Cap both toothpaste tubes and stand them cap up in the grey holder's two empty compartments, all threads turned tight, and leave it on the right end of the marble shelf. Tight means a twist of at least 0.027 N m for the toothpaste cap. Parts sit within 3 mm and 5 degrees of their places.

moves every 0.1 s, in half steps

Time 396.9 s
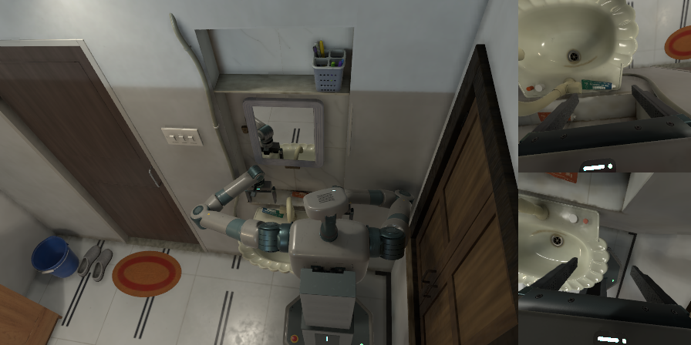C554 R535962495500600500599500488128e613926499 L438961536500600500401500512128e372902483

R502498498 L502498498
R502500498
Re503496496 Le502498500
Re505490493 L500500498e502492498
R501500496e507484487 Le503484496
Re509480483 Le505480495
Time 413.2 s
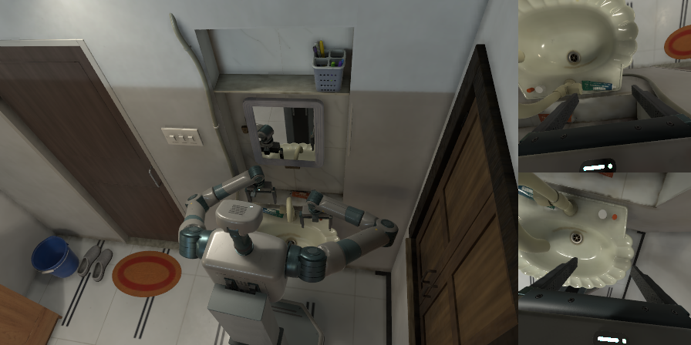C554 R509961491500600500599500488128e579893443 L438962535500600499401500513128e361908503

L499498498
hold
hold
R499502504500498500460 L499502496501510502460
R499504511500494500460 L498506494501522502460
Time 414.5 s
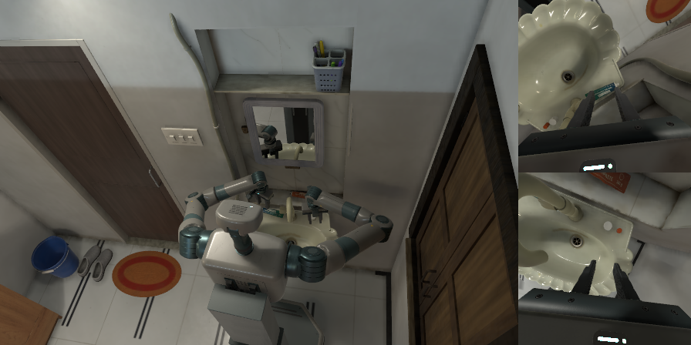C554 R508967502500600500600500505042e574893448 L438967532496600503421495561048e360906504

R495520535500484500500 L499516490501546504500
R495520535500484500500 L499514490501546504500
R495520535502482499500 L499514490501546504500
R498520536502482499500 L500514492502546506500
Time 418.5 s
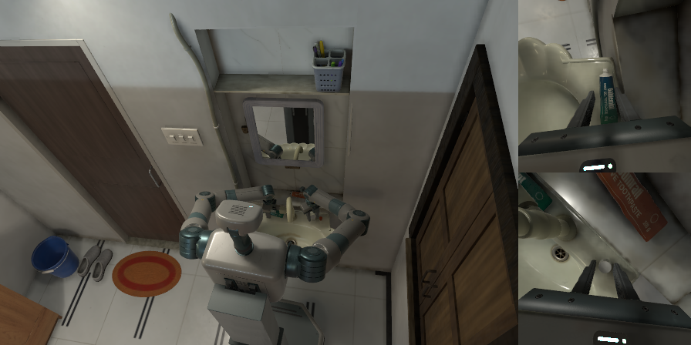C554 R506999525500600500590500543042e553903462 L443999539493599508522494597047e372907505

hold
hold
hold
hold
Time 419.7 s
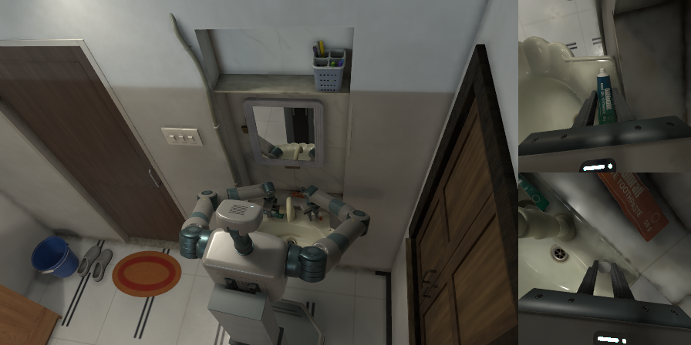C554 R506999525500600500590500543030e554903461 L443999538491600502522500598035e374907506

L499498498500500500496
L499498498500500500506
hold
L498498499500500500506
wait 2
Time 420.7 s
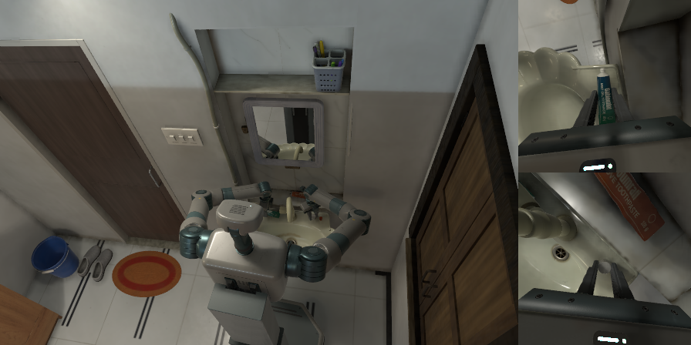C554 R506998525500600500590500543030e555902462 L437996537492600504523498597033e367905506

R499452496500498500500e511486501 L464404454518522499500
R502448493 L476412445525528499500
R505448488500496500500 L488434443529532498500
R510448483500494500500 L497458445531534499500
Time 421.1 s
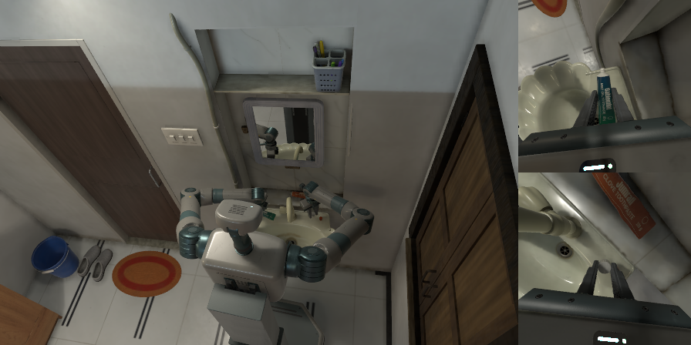C554 R506990524500600500590500544030e558899461 L433982529495598520538483591033e354899507

R512452476500492500500 L502476448531534499500
R513452473500490500500 L504484449531536499500
R516456468498490501500 L504488449532536497500
R515456466498488501500 L506488448532536497500
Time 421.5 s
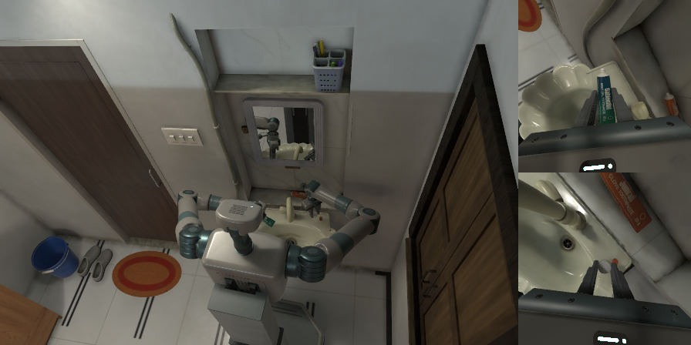C554 R509982520500600500587500549030e563895459 L433980520502592538555467577033e350901505

R517458464498488501500 L506488448532534497500
R517460464500486500500 L506488448532534497500
R517460466500488500500 L506488448533534499500
R517460466500488500500 L506488448533536499500
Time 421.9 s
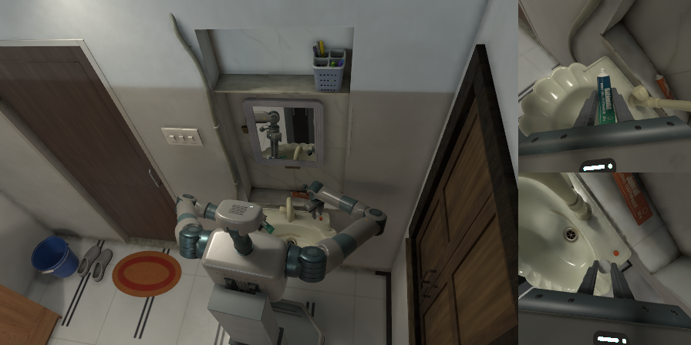C554 R512975515500600500583500555030e570891456 L435978512512583554568454556033e347904501

R517458466500488500500 L508488448533536499500
R517458464500488500500 L508486448532536497500
R517458464498488501500 L510486449532536497500
R515458465498488501500 L513488451532534497500
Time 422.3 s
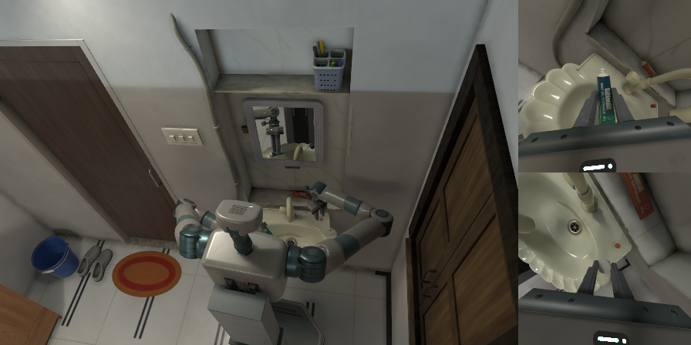C554 R515969509500600500579500561030e575887452 L436976504526572565577444531033e345908497

R512458463500486500500 L518488453532534497500e501516487
R508460462500484500500 L522488454532534497500
R503462460500484500500 L527488457534536496500
R497462459498484501500 L530488458532536497500
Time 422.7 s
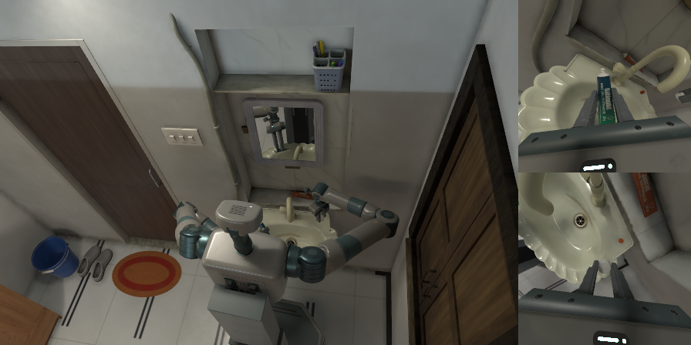C554 R516962503500600500574500568030e580883449 L440974496540558571580440504033e346911494

R488464458498484499500 L535488461533536499500
R482466459499482498500 L537488462533536499500e496520478
R474470460500482500500 L542490465532536497500e490524472
R468474461500482500500 L544490465532536497500e481526464
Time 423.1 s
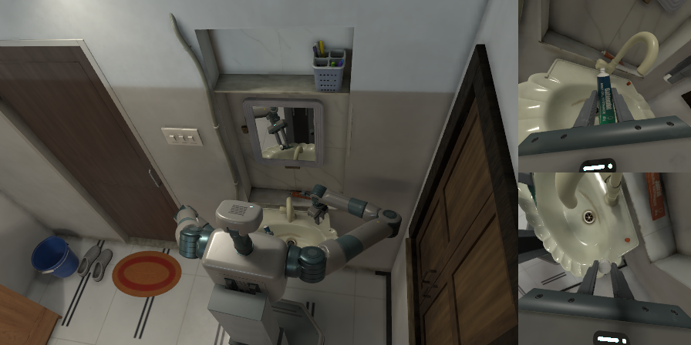C554 R513957497500600500566500575030e582881447 L447973490556544570577441477033e346914491

R462478463500484500500 L547490468534536496500e493518477
R459482464500484500500 L551490469534536496500e496516480
R457484466500484500500 L554492472532536497500e502514485
R457486466498484501500 L557492473532534497500
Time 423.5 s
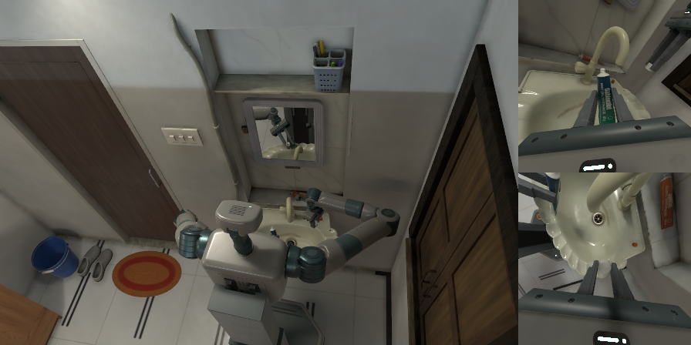C554 R506954491500600500559500581030e581881449 L455972486570530565569447450033e345918487

R456486469498486501500 L557492473532534497500e515508500
R453486468498486501500 L556492471532536497500e512508499
R454486470500486500500 L556492469533536499500e513504502
R455486467500484500500 L556492469533536499500
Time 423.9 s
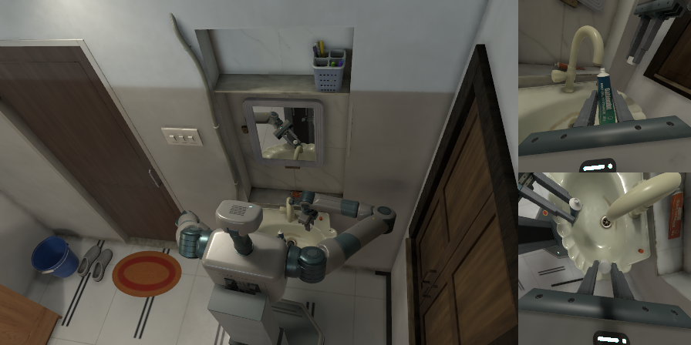C554 R499952486500600500552500585030e577882453 L465971481582518554556458428033e347920486

R453486468500484500500 L558492471533536499500
R455488467500484500500 L561494474532536497500e526500511
R456488469500486500500 L566494477532536497500e530500512
R458488470500486500500 L567494481532536497500e539496520
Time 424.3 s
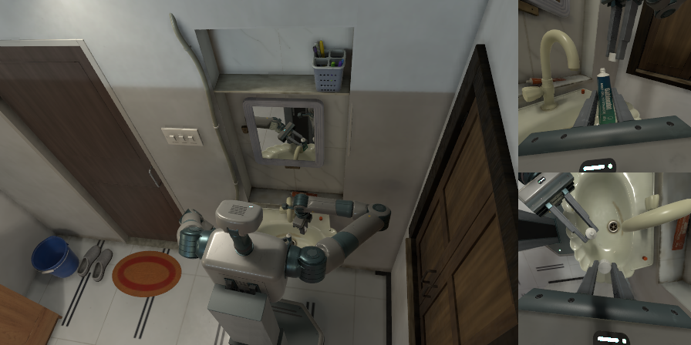C554 R492950481500600500544500590030e573883457 L476970477592507538538472412033e351920488

R461488472500488500500 L572494484533536499500e558488535
R466490476500488500500 L575494487533534499500e568484543
R474492481498490501500 L572496490529532500500e567484537
R479494483498492501500e486494516 L562496491525526499500e553490524
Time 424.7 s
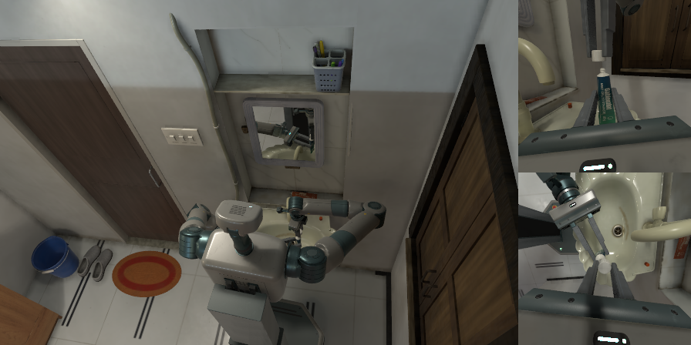C554 R486949477500600500538500593030e569884461 L488969475598501520520489403033e361918494

R486496487e491492513 L540496495516518499500e531494514
hold
hold
hold
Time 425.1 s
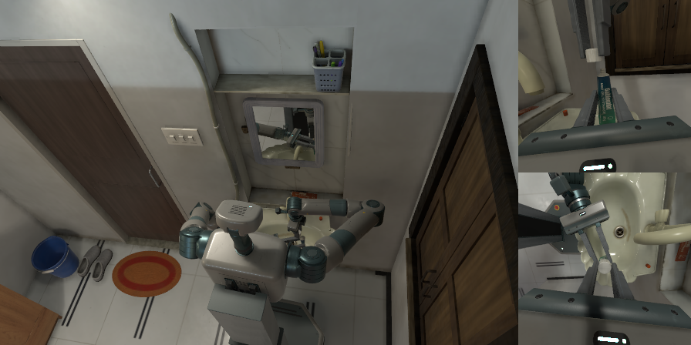C554 R485948476500600499537501593030e568883462 L492969475599500514514495401033e365917496

L499498498
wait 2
R510502493502502499500
R521506486503504497500
R526512482503504497500
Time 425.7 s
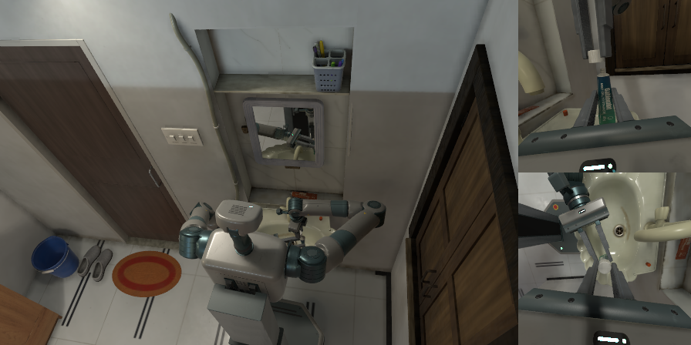C554 R487949475501600500538499592030e569883461 L492969475599500514514494401033e365917496

R524516483503504495500
R516518489
R507516496
R501516498
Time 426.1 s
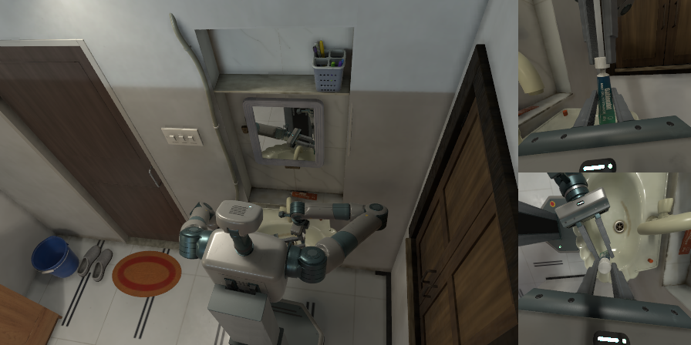C554 R490952474502600501539498592030e571884459 L492969475599500514514494401033e365917496

R500514500
hold
hold
hold
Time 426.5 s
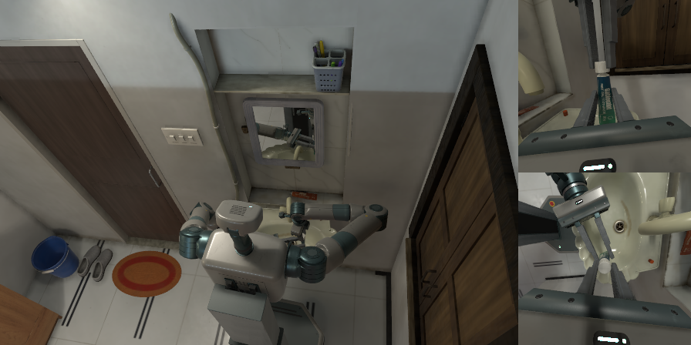C554 R490954474502600501539498592030e571885458 L492969475599500514514495401033e365917496

hold
R499498498502546501500
R499498498502592501500
R499498496504630501500
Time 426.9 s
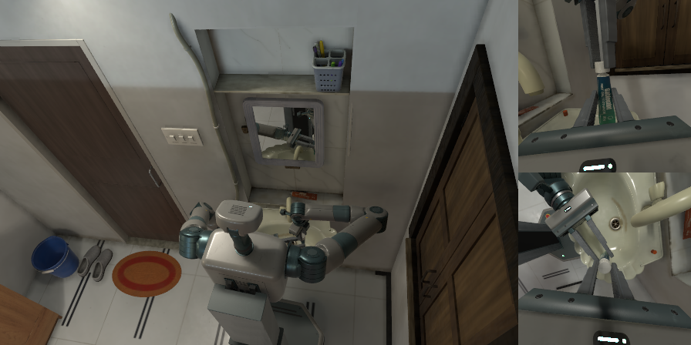C554 R490954474502600501565498576030e571887457 L492969475599500514514495401033e365917496

R499498498504642501500
R498500499504644501500
R498500499505644503500
R499498498505644503500
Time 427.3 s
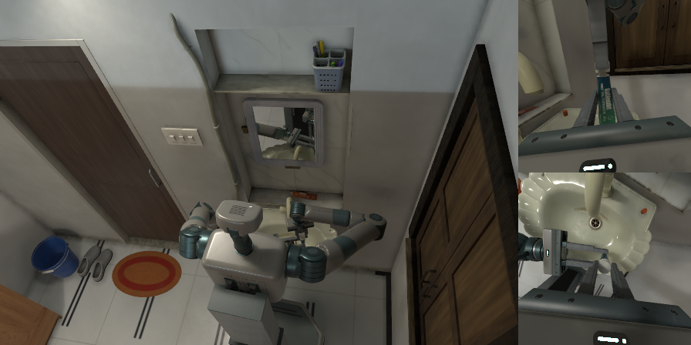C554 R490954474502600501600498504030e569896452 L492969475599500514514495401033e365917496

R499498498505644503500e482558466
R499498498503644503500
R499498498503644503500
R498498499503644503500
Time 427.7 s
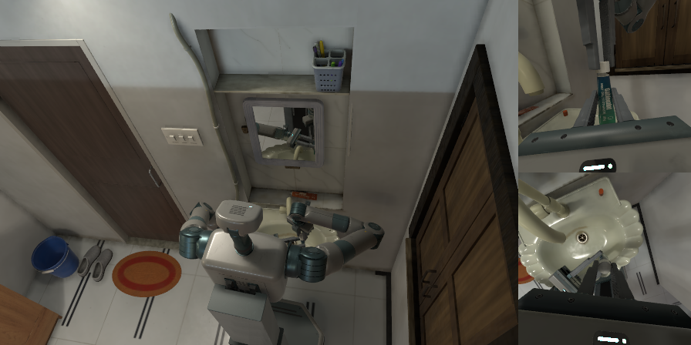C554 R490954474502600501570499428030e566906447 L492969475599500514514495401033e365917496

R498498499505644503500
R498498499505644503500e465562464
R497498497505644503500e468550470
R499498496505644503500e480530481
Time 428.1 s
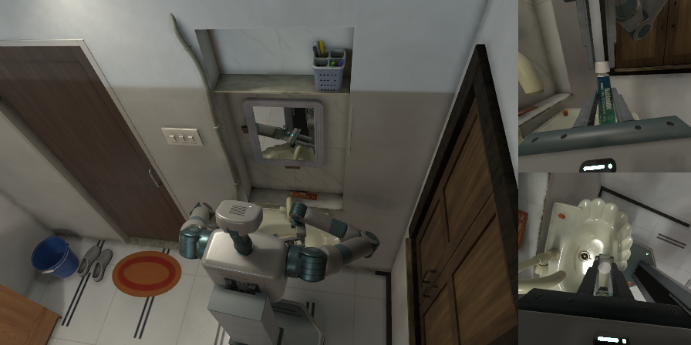C554 R490954474502600501494501400030e561915441 L492969475599500514514495401033e365917496

R499498498504644501500e492510494
R499498498502644501500e500502500
R499500498503644503500e500500500
R499498498505644503500e502498499
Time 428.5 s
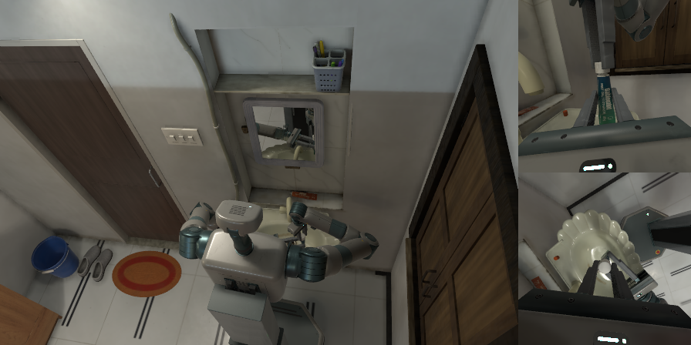C554 R490954474502600501422502438030e560917440 L492969475599500514514495401033e365917495

R499498498504644501500e502498499
R499498496504644501500e501498502
R499498496502644501500e499500502
R499498496502644501500e499500502
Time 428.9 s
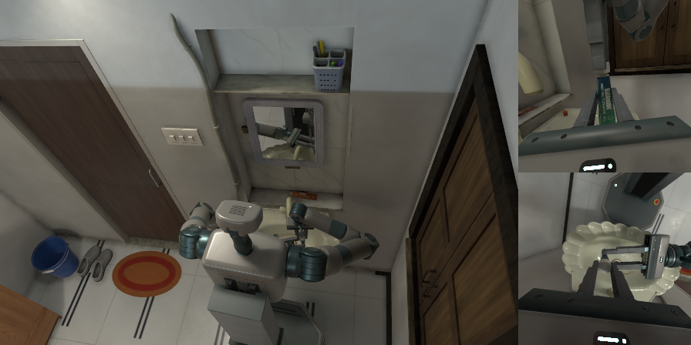C554 R490954474502600502401502516030e560917440 L492969475599500514514495401033e365917495

R499498498502644501500e501498502
R499498498502644501500e501498502
R499498498505644503500e501498502
R499498498505646503500e500500500
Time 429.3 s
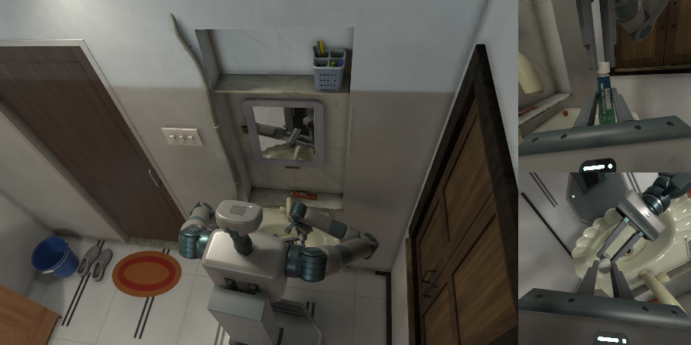C554 R490954474502600501445500584030e560917440 L492969475599500514514495401033e365917495

R498498499505638503500e500500500
R498498499502598501500
R498498499501552502500
R499498496500518500500
